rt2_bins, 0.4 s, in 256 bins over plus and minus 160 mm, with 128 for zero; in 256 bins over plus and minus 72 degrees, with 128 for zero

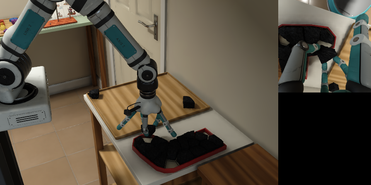R 516 -140 77, 0 0 -100, 50 87 0, 53, tips 0 -34 147, 108 -35 133, 20 28 147, -21 28 147, -105 -35 136. Base. Camera 217 -1089 849, 23 82 -52, 96 -29 -3

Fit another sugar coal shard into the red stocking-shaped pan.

0 128 128 113 127 128 128 193 128 128 128 128 128 128 128 128 128 128 128 128 128 128 128 128 128 128
